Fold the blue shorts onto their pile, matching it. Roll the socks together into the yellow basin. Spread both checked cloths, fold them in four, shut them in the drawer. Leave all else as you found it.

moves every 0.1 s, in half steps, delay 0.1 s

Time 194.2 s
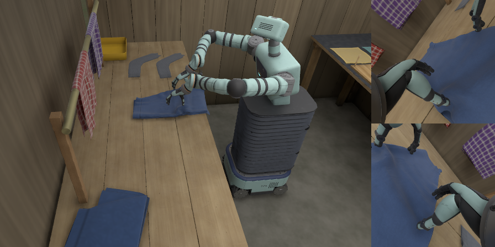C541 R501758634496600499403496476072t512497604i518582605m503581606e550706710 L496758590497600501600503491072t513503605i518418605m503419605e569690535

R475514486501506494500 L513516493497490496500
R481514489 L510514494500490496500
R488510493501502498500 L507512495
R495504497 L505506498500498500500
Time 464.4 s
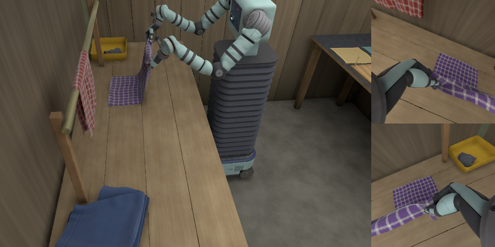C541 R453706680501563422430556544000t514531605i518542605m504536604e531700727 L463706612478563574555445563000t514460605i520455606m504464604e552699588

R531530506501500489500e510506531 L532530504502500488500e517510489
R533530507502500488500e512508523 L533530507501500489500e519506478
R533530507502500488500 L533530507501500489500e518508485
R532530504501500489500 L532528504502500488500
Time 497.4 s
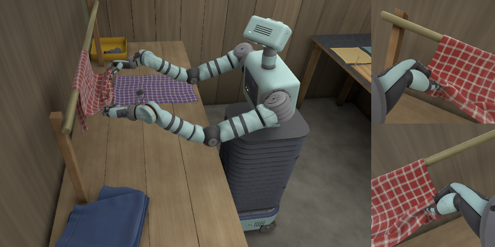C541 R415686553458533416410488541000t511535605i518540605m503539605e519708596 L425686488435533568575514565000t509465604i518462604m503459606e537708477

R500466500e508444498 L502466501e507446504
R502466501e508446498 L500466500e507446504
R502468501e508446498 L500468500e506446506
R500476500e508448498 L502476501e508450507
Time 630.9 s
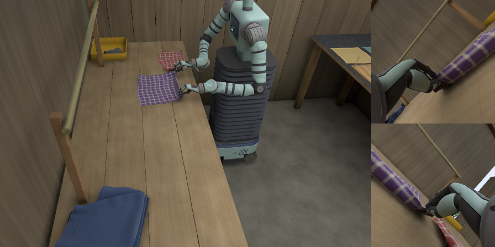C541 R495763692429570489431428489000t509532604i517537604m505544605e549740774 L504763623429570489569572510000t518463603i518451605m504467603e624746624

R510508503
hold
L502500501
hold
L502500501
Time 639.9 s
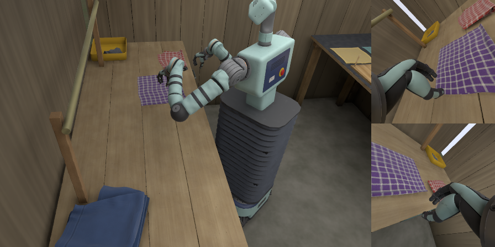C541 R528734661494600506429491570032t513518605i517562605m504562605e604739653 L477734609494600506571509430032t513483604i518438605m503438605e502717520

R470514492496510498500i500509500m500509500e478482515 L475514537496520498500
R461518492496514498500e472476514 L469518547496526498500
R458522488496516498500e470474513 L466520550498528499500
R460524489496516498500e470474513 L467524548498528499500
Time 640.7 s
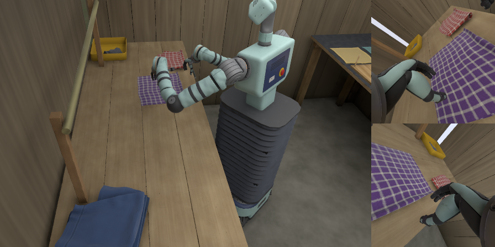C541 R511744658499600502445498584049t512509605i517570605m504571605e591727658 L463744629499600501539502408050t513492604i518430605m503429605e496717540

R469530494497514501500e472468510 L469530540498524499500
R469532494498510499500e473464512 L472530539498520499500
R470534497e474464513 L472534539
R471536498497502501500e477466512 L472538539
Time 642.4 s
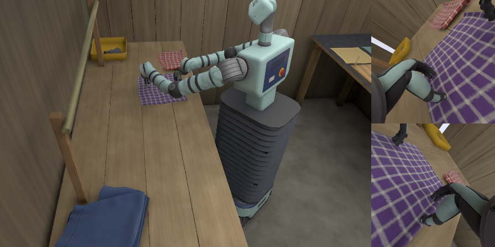C541 R497765657500600500452500588049t512508605i517570605m504571605e579711660 L449765646500600500525500403050t513492604i518430605m503429605e498716567

R500524500e496494495 L504524502
R500520500e496494495 L504518502
R502514501e496494495 L502514501
R502506501e498496499 L503508499
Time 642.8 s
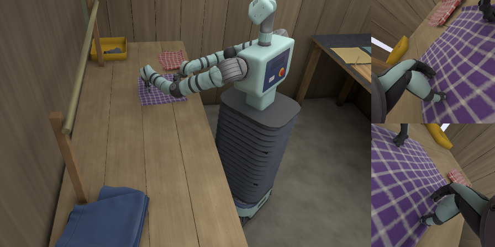C541 R497769657500600500452500588050t512508605i517570605m504570605e578710659 L449769647500600500525500403049t513492604i518430605m503430605e499717569

Rt501500500 L503508499
Rm499500501 Li500499501m501499501
hold
Rt500503500i500497500m499498501 Lt500496500i500503500m501502501
Rt500505500i500495500m500495500 Lt500494501i500504500m500505501
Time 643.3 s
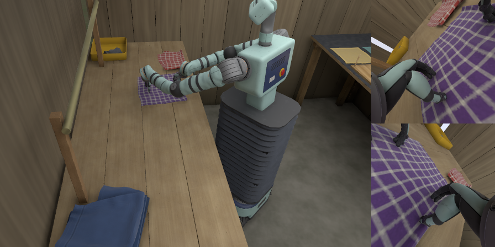C541 R497769657500600500452500588050t512508605i517570605m504570605e578710659 L449769647500600500525501403049t513493604i518431606m503430605e499717569

Ri500495500 Li500505500
Rt500505500i500495500m500495500 Lt500495500i500505500m500505500
Ri500495500m500495500 Li500505500m500505500
Rt500505500i500495500m500495500 Li500506500m500505500
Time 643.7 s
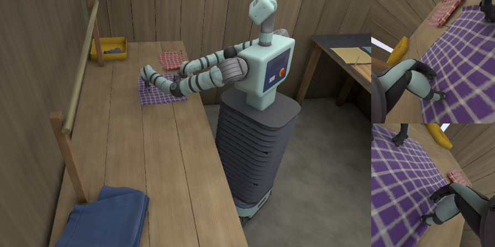C541 R497769657500600500452500588042t512511605i517565605m504565605e578710659 L449769647500600500525500403042t512490605i518435606m503435605e499717569

Ri500495500m500496500 Lt500495500m500505500
Rt500505500i500495500m500496500 Lt500495500i500506500m500504500
Ri500495500m500496500 Lt500495500i500506500m500504500
Rt500505500i500495500m500496500 Lt500495500i500506500m500504501
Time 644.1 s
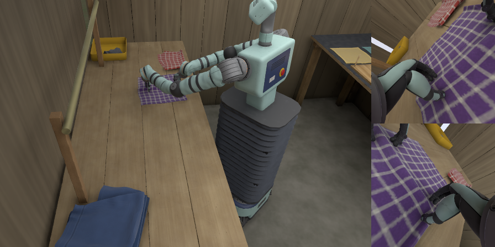C541 R497769657500600500452500588034t512513605i517560605m504561605e578710659 L449769647500600500525500403034t512487605i518440606m503440605e499717569

Rt500506500i500495500m500496500 Lt500495500i500507500m500504501
Ri500495500m500496500 Lt500494500i500507500m500505500
Rt501506500i500494500m500496500 Lt500494500i500507500m500505500
Rt501507500i500494500m500496501 Lt500494500i500508499m500505500
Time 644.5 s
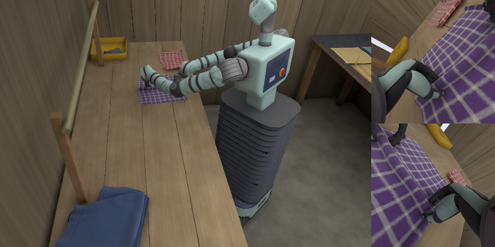C541 R497769657500600500452500588026t512517605i517556606m504556605e578710659 L449769647500600500525500403024t512483605i518447606m503445605e499717569

Rt501507499i500494499m500495500 Lt500493500i500508499m500505500
Rt500507500i500493500m500495500 Lt500493499i500507499m500505500
Rt500507500i500494500m500495500 Lt500495499i500506499m500505500
Ri500494500m500495500 Lt500498499i500506499m500505500
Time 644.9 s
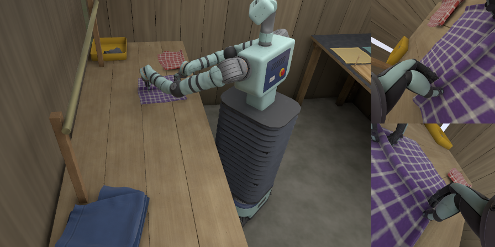C541 R497769657500600500452500588015t513522605i517550606m504550605e578710659 L449769647500600500525500403013t512479605i518454606m503451605e499717569

Rt500508499i500492499m500495500 Li499506499m500505500
Rt500509499i500492499m500495500 Lm500504500
Rt500504499i500492498m500494500 Li500505498m500504500
Ri500498499m500494499 Lm500504500
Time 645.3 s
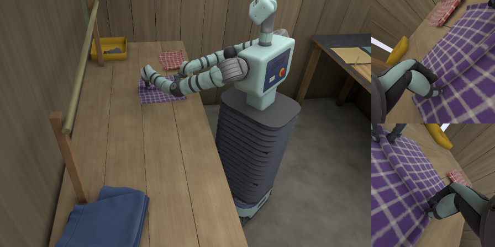C541 R497769657500600500452500588006t513526605i518544606m504545606e578710659 L449769647500600500525500403008t512479604i518459605m503457605e499717569

Rm500493499 Li500502499m500504500
Rt500513497i499493498m500497498 Lt501490498i499502499m500501499
Rt502527490i498485493m500493495 Lt503475492i498510495m501505496
Rt504539480i497477486m501489492 Lt505464484i497519489m501509494
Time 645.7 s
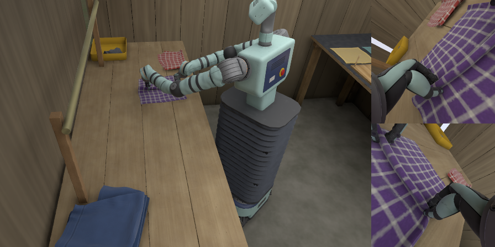C541 R496769657500600500452500588002t513526605i518541605m503542606e578710659 L449769647500600500525500403004t512478604i518462604m503460604e499717569

Rt505539478i496475485 Lt505463482i497521488m501510494
Rm502488493 Li497522487m500510494
Lt506463481i497522486m501512494
Rt505539478i496474484 Lt506462480i496523485m501513493
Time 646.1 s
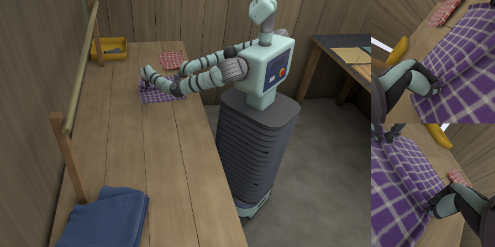C541 R496769657500600500452500588000t514529605i518541605m503541605e578710659 L449769647500600500525500403000t512475604i517462604m504461604e499717569

Lm501513493
Lt506461480
Rm501487492 Lm501513493
hold
hold
hold
Lt506460479
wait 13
R503500499 L499502497
R503494499e498490508 L499496497
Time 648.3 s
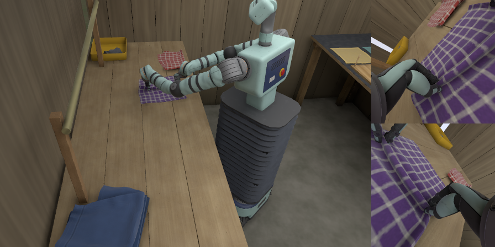C541 R496769657500600500452500588000t514529605i518541605m504541605e578710659 L449769647500600500525500403000t512474604i518462604m504461605e499717569

R503484499e497482514 L501486498m502514491
R504472500e498484515 L502474496
R505468498e499488513 L502468496
R504470500 L501468498
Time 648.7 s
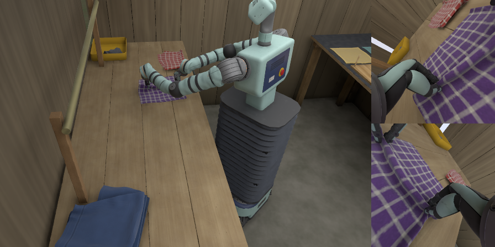C541 R497764657500600500452500588000t514529605i518541605m504541605e577706663 L449764647500600500525500403000t512474604i518462604m503462605e498716567

R503472499 L501470498
R503470499 L500468500
R503470499 L499468497
R504472502 L499470497
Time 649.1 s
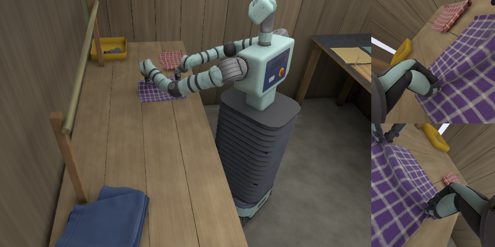C541 R497758657500600500452500588000t514529605i518541605m504541605e577705665 L449758647500600500525500403000t512474604i518462604m503462605e496714566

R504476502 L501476498
R504484500 L501482498
R503492499 L501490498
R503498499
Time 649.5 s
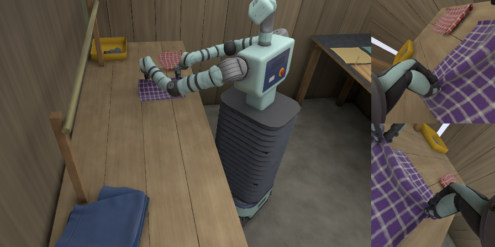C541 R497754657500600500452500588000t514529605i518541605m504541605e577703666 L449754647500600500525500403000t512474604i518462604m503462605e496713565

hold
hold
R504490502502498501500 L501488498502498501500
R505478503504496502500 L502474496502496501500
R506464506504494502500 L503462495504494502500
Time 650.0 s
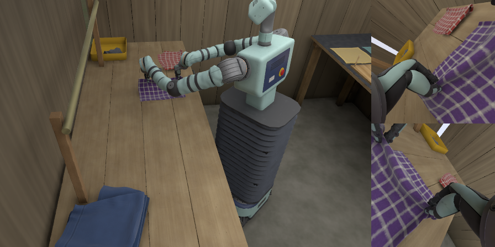C541 R497752658500600501451499587000t514529605i518541605m504541605e578703667 L449752647500600501526501404000t512474604i518462604m503462605e495713564

R504456509504492500500 L504454493505492503500
R505452512504492500500e501476523 L506452494504490502500
R505454512506492501500 L506452494504490502500
R504458514506490501500 L507454495505490503500
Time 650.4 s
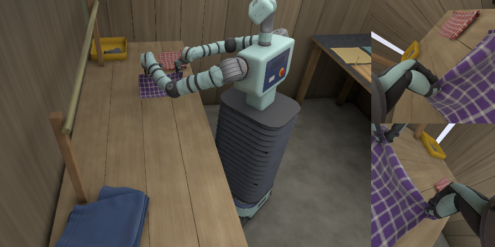C541 R497743660498600504447496585000t514529605i518541605m504541605e578699671 L450743646499600504533504406000t512474604i518462604m503462605e494712560

R503458515506490501500 L508458493505490503500
R503460515505490503500 L508460493506490501500
R503464515505490503500 L508462493506488501500
R502466517505486503500 L510464494505484503500
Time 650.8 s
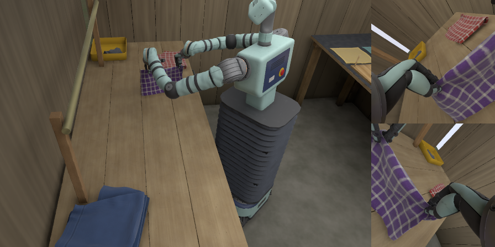C541 R497734663496600508441491580000t514529605i518541605m504541605e580695676 L451734645497600509540509409000t512474604i518462604m503462605e492711556

R503466520507482504500 L512468495504482505500
R503468520507482504500 L514468496506480506500
R502470522507482504500 L515468494506480506500
R501472523506482506500 L516470495506480506500
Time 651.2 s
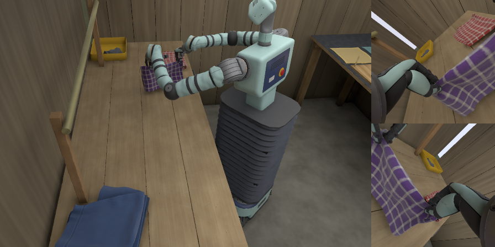C541 R497727667493599512431486571000t514529605i518541605m504541605e583692681 L454727645492599512551515416000t512474604i518462604m503462605e492711554

R500472525506482506500 L518474496506480506500
R502474526506482506500 L520476497507480504500
R501476528506482506500 L520476497507482504500
R500478530507482504500 L520476497504482505500
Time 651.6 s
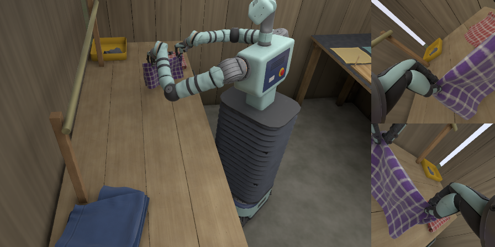C541 R496721673487598515423480561000t514529605i518541605m504541605e587690687 L457721644487598516563521425000t512474604i518462604m503462605e493712553

R498480529507482504500 L520480497504480505500
R500484525506486506500e517486519 L517484498504484505500
R501490519504490505500 L513490498503490504500
L508494498502494501500
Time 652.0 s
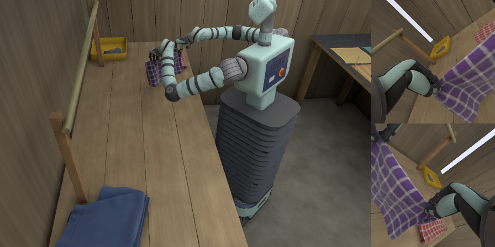C541 R495717679482597518417475550000t514529605i518541605m504541605e591687691 L461717644482597518571525434000t512474604i518462604m503462605e494713554

hold
L501500498
hold
hold
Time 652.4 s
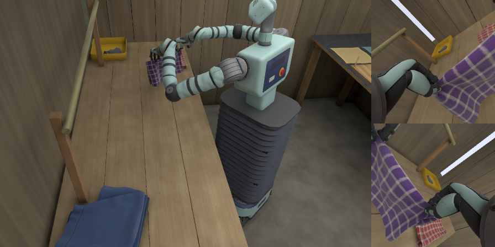C541 R495717679481596518417474549000t514529605i518541605m504541605e591687691 L461717644482597518572526436000t512474604i518462604m503462605e494713554

hold
hold
hold
hold
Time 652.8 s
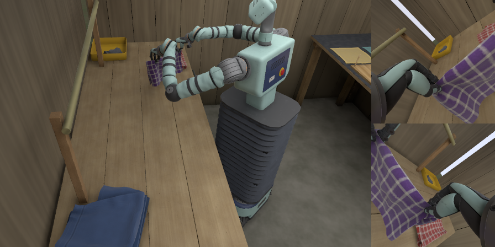C541 R495717679481596518417474549000t514529605i518541605m504541605e591687691 L461717644482597518572526436000t512474604i518462604m503462605e494713554

hold
hold
hold
hold
Ri496473483 B500499501
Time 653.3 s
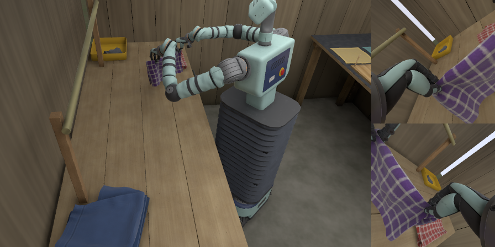C541 R495717679481596518417474549000t514529605i518542605m504541605e591687691 L461717644482597518572526436000t512474604i518462604m503462605e494713554

B502495505
B504489511
R504500505 B506481518
B509474525
